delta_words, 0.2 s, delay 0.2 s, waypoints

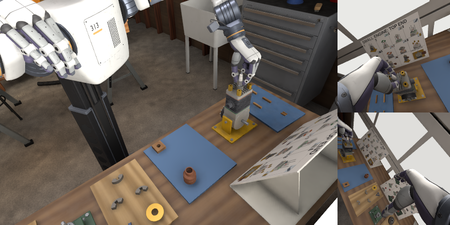R -240 173 363, 0 100 0, 91 0 -41, 96, tips 15 -12 123, 21 106 124, 4 106 125, -13 107 122, -28 104 102. L 200 437 623, -14 98 -14, -72 0 69, 5, tips 15 -32 124, 16 -62 125, 6 -44 67, -10 -40 60, -21 -40 54. Base. Camera 668, -7 67 74, 99 10 0

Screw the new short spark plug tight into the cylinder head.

R down 1 L right 2 up 1 near 1 cw 33 close 5t501487496i502513496m500500497r500499498l500499498 B500500500
